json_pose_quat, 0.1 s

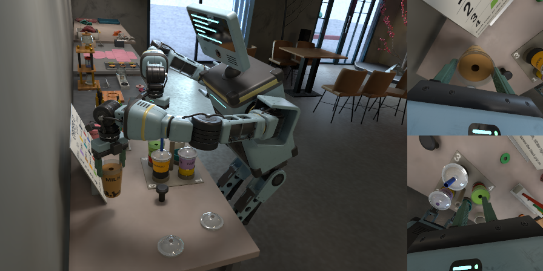R 444 -13 246, -1 -1 -100, 77 -64 0, 31. L 645 210 190, 0 -1 -100, -88 -48 1, 79. Base. Camera 715 1095 784, -37 -81 -46, -93 37 10
{"right": {"position": [0.444, -0.013, 0.246], "rotation": [0.004, 0.905, 0.424, -0.009], "gripper": 0.031}, "left": {"position": [0.645, 0.210, 0.190], "rotation": [0.003, 0.859, -0.512, 0.000], "gripper": 0.079}, "base": [0.000, 0.000, 0.000]}

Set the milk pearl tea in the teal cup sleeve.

{"right": {"position": [0.456, -0.068, 0.245], "rotation": [0.009, 0.901, 0.434, -0.020]}, "left": {"position": [0.637, 0.159, 0.205], "rotation": [0.004, 0.851, -0.525, 0.001], "gripper": 0.074}}
